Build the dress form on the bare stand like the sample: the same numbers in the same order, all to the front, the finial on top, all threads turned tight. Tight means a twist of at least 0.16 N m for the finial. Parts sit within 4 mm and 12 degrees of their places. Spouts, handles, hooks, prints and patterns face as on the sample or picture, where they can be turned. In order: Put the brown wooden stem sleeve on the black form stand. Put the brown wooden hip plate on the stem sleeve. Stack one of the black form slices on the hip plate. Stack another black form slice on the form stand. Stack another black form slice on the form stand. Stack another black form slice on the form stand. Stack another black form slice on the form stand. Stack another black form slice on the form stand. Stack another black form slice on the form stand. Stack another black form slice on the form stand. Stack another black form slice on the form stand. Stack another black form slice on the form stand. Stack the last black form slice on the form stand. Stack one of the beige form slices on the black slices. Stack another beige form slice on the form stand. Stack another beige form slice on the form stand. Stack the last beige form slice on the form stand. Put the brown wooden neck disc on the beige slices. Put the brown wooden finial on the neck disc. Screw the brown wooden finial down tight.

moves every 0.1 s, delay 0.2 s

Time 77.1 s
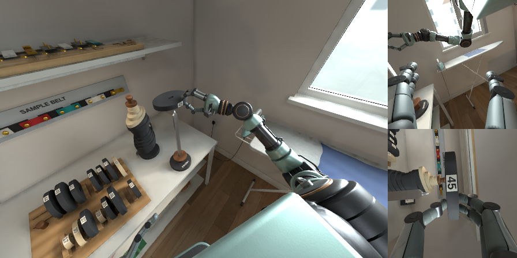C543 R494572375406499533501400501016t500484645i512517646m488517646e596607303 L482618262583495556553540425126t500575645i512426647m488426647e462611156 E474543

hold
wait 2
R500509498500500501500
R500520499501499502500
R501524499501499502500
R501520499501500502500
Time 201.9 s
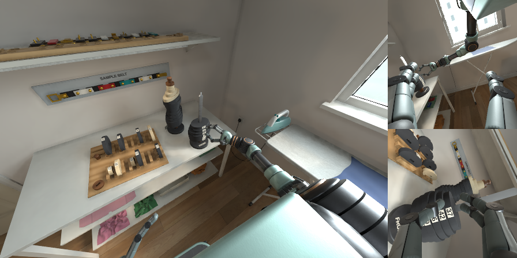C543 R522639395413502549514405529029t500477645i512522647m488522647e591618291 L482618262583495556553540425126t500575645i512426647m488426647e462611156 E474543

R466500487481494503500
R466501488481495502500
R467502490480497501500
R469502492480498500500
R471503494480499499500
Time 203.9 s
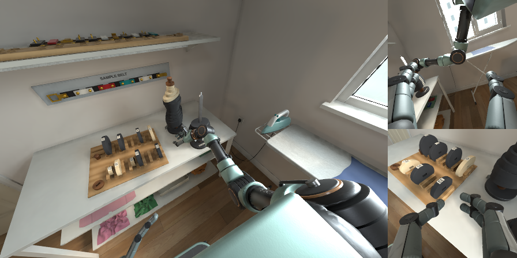C543 R475652390426560531536497593029t500477645i512522647m488522647e549624299 L482618262583495556553540425126t500575645i512426647m488426647e463611156 E474543

R497504504489514492500
R498503504489515492500
R500502504490515492500
R501502503491516492500
R502501503492516491500
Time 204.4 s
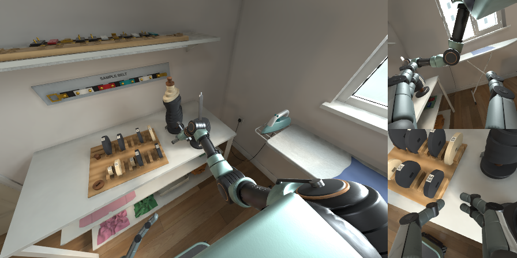C543 R473656393446578532561510578029t500477645i512522647m488522647e539621303 L482618262583495556553540425126t500575645i512426647m488426647e463611156 E474543

R502500502492516491500
R503498502493516491500
R504497502494517491500
R505496501496516491500
R506496500496514491500
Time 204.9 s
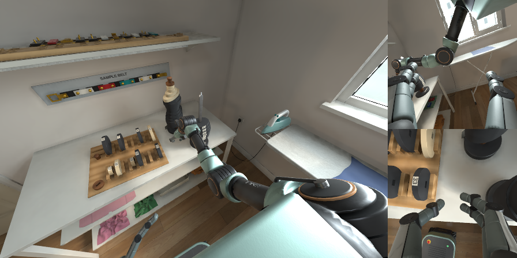C543 R475656395469589532583509556029t500477645i512522647m488522647e529616306 L482618262583495556553540425126t500575645i512426647m488426647e463611156 E474543

R505496499497511493500
R504497499498508495500
R502498499499504497500
hold
hold
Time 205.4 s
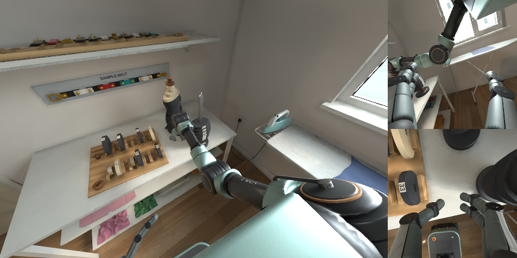C543 R478655396487594531593501537029t500477645i512522647m488522647e523612308 L482618262583495556553540425126t500575645i512426647m488426647e463611156 E474543

hold
hold
R501499500
R502500500
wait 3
B501504504
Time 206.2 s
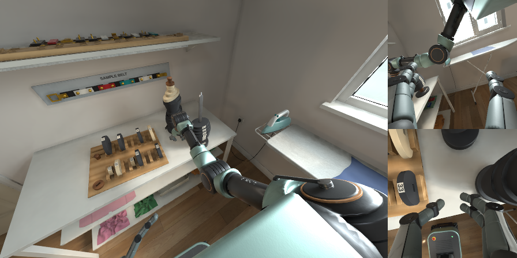C543 R478656396487594531593500537029t500477645i512522647m488522647e523611308 L482618262583495556553540425126t500575645i512426647m488426647e463611156 E474543

R500499500 B502517515
B504532527
B505541535
B504537532
B503524521
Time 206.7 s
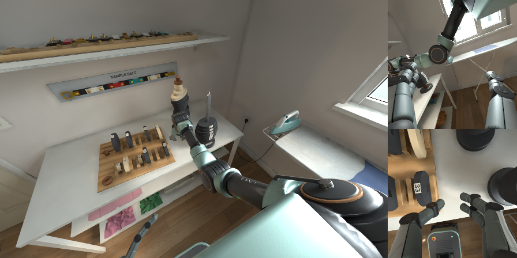C543 R476656396487594531593501537029t500477645i512522647m488522647e523611308 L481618262583495556553540425126t500575645i512426647m488426647e461611156 E474543

hold
hold
hold
hold
hold
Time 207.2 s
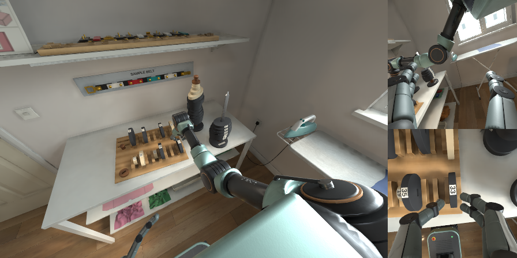C543 R479655397488594532593500537029t500476645i512522647m488522647e525611309 L483618262583494556553540425126t500575645i512426647m488426647e466611157 E474543

hold
hold
hold
hold
hold
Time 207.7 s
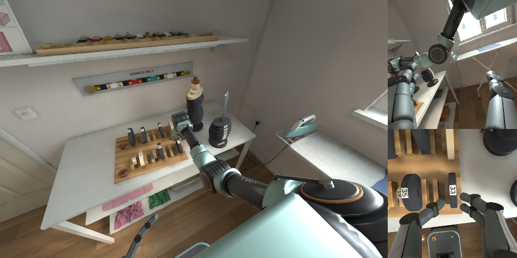C543 R478655396488594531593500537029t500476645i512522647m488522647e524611309 L483618262583494556553540425126t500575645i512426647m488426647e464611156 E474543

R500509499
R499520499501499500500
R500529500
R501533500
R502528500
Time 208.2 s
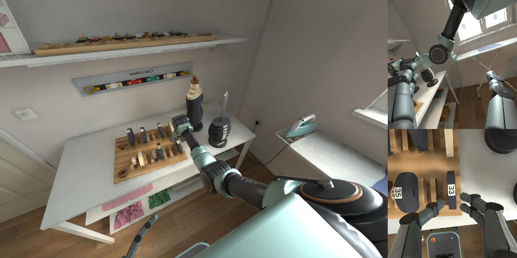C543 R478661396487594532593500537029t500476645i512522647m488522647e523612308 L482618262583494556553540425126t500575645i512426647m488426647e463611156 E474543

R501519499
R501509499
R500502499
hold
hold
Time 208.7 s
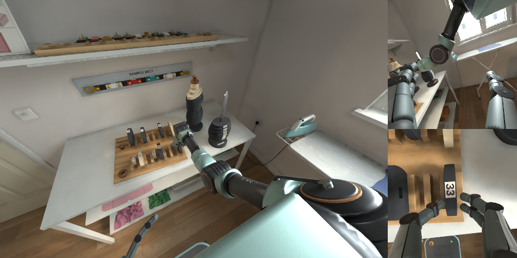C543 R478672396487594532593500537029t500476645i512522647m488522647e524612308 L482618262583495556553540425126t500575645i512426647m488426647e463611156 E474543

R500500499t500504500i500495500m500496500
R499501498i500494500m500495500
Rt500504500m500495500
R500499499t500504500i500494500m500495500
Rt500502500i500494500m500495500
Rt500501500i500498500m500499500
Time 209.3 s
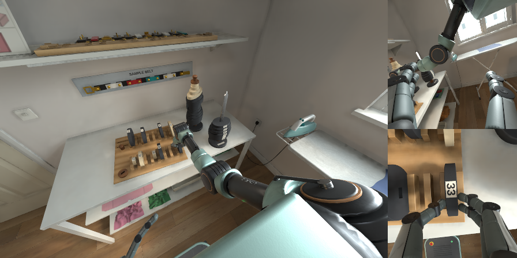C543 R477673396487594532593500537021t500480645i512518647m488518647e523612308 L482618262583495556553540425126t500575645i512426647m488426647e463611156 E474543

Rt500511496i500491497m500492497
R501497499t500522490i500484492m500484493
R501488499t500530485i500478489m500478490
R500476500500499501500t500528485
R500463504501498501500t500528485i500477489m500478490
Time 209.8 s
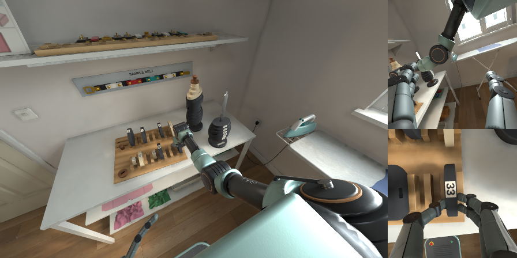C543 R477673396487594532593500537017t500481645i512515647m488516646e523612308 L482618262583495556553540425126t500575645i512426647m488426647e463611156 E474543

R500455509503496502500
R500451518507492504500t500527486
R501451526510488505500
R503453528511487505500
R504455527512486505500
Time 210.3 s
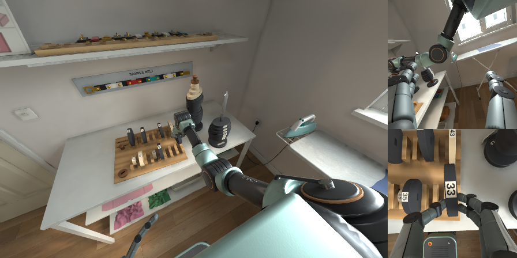C543 R477651402480591537589501546016t500483645i512515647m488516646e525611310 L482618262583494556553540425126t500575645i512426647m488426647e463611156 E474543

R504456525513486504500
R505457522514486504500
R506457520514487503500
R507458518514487503500
R507460516515487502500
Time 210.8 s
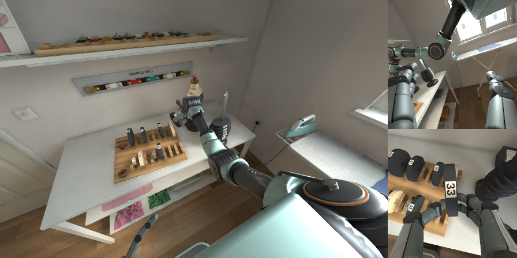C543 R478630415464580548576495564016t500483645i512515647m488516646e531606317 L482618262583495556553540425126t500575645i512426647m488426647e463611155 E474543

R509460515516487502500
R510462513515488501500
R511462511516488501500
R511463509517488501500
R511466508516489500500
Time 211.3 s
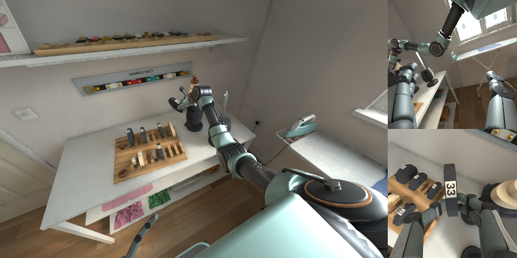C543 R482607425448563558558476578016t500483645i512515647m488516646e539603323 L482618262583495556553540425126t500575645i512426647m488426647e463611155 E474543

R512465507517490499500
R513466504517490499500
R514468502517490499500
R514470501517491499500
R515470501518492498500
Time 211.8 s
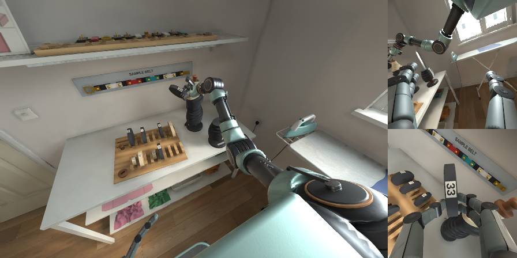C543 R489589429437545563542451577016t500483645i512515647m488516646e548601326 L482618262583495556553540425126t500575645i512426647m488426647e463611155 E474543

R516471499518492498500
R516473498519492498500
R516476496518493497500
R517479495517494497500
R516481495516495498500
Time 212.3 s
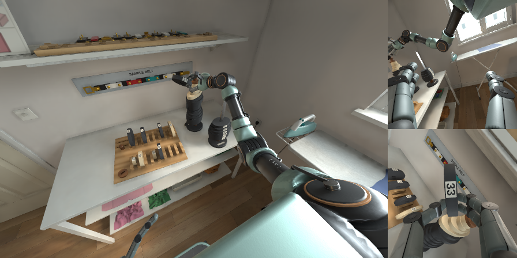C543 R496574429428526565529427562016t500483645i512515647m488516646e559600327 L482618262583495556553540425126t500575645i512426647m488426647e462611155 E474543

R513486495513496498500
R508491496509497498500
R504494497505498499500
hold
hold
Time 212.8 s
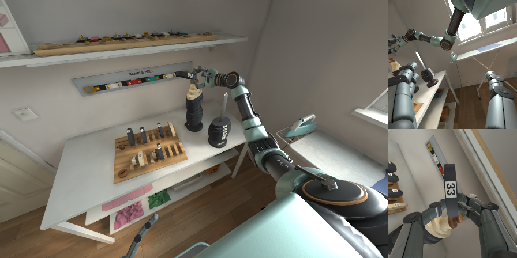C543 R503567428425515564521413545016t500483645i512515647m488516646e568599326 L482618262583495556553540425126t500575645i512426647m488426647e462611156 E474543

hold
hold
hold
R499498498
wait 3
B499496496
R500499498 B497484484
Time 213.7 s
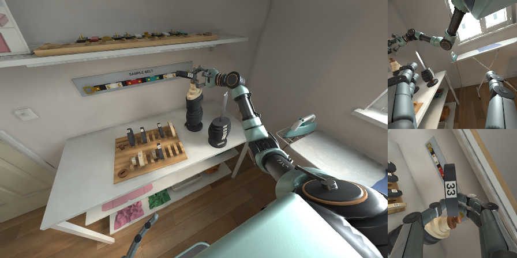C543 R503566427424514564521413545016t500483645i512515647m488516646e568599326 L482618262583495556553540425126t500575645i512426647m488426647e462611155 E474543

B495470471
R508500500 B493462465
B494465468
B496479480
hold
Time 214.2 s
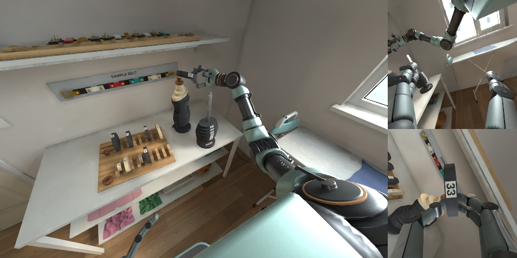C543 R503566427424514564521413545016t500483645i512515647m488516646e566599325 L483618262583495556553540425126t500575645i512426647m488426647e462611154 E474543

hold
hold
hold
hold
hold
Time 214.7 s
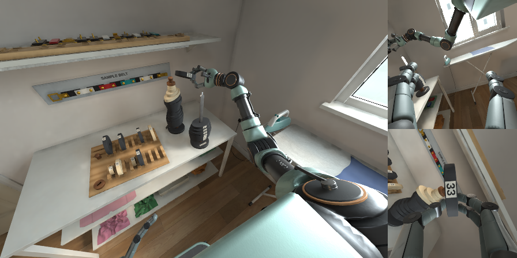C543 R502566427424515564520413544016t500483645i512515647m488516646e571599327 L483618262583494556553539425126t500575645i512426647m488426647e463611156 E474543

hold
hold
hold
hold
R504496497503499499500
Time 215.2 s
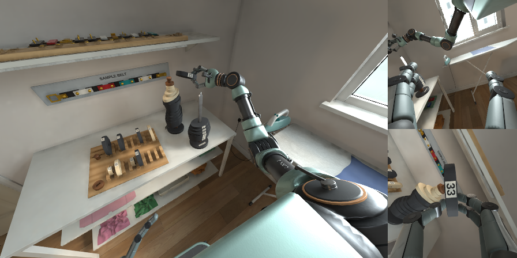C543 R503567427424514564521413545016t500483645i512515647m488516646e568599325 L482618262583495556553540425126t500575645i512426647m488426647e462611155 E474543

R510494496507499499500
R513493495510498498500
R515493493513497497500
R516492490515497496500
R518495489516498495500
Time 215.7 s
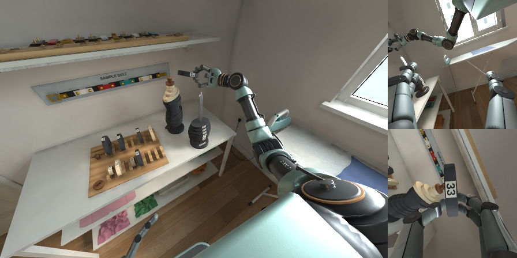C543 R505565426423511563519409538016t500483645i512515647m488516646e572599324 L482618262583495556553540425126t500575645i512426647m488426647e462611155 E474543

R521500488516498495500
R522506488515498494500
R522514488513499493500
R520519487511500493500
R514518489507500495500
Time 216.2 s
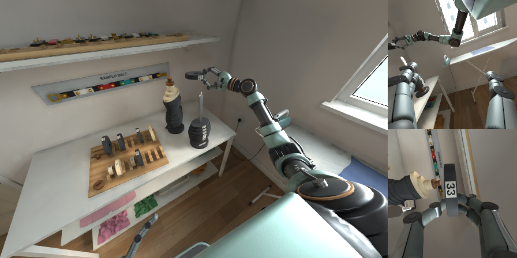C543 R517565421421500562507401509016t500483645i512515647m488516646e586599318 L482618262583495556553540425126t500575645i512426647m488426647e462611156 E474543

R509515492504500496500
R503507495
R500502497
hold
hold
